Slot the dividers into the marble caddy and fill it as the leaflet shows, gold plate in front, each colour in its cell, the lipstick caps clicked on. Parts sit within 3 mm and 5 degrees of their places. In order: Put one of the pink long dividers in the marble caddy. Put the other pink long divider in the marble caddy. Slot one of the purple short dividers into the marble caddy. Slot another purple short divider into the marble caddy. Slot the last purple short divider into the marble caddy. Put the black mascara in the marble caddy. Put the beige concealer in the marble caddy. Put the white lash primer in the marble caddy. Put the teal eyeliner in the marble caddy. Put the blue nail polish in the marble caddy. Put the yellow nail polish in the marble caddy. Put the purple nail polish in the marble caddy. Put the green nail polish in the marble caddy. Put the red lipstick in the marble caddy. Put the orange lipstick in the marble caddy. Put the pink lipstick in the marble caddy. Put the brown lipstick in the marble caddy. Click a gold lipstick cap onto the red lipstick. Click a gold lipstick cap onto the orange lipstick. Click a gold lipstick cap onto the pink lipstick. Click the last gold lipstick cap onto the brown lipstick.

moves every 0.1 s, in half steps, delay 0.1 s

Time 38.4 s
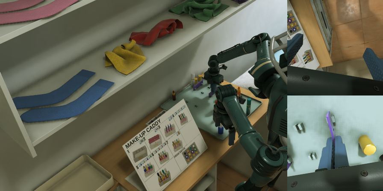C537 R568832681500600501570501429002e628739655 L551758512499600500528500404110e571722442

R500490500
R500472500
R488460490
R468460475e496498501
R449468463499510498500
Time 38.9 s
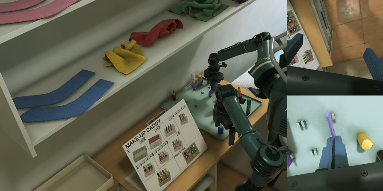C537 R565825679500600501570501429002e629737655 L551758512499600500528500404110e571722442

R440478456498526501500
R439486454500536500500
R439488454500538500500
R436492453500538500500
R436494453498538501500
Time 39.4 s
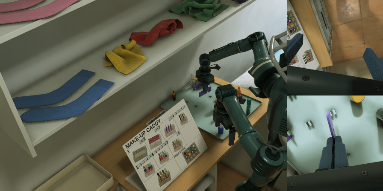C537 R550821668500600501549501413002e617737657 L551758512499600500528500404110e571722442

R439494454498540501500
R439494454500540500500e448512504
R437494455500540500500
R437494455500538500500
R437494455500538500500
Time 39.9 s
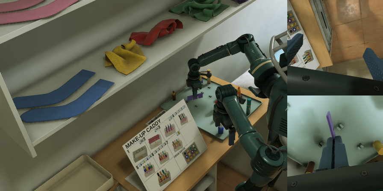C537 R533819656500600501514501401002e602739657 L551758512499600500528500404110e571722442

R436494453500540500500
R436494453501540502500
R438494452501538502500
R439494454500538500500
R437494455498540501500
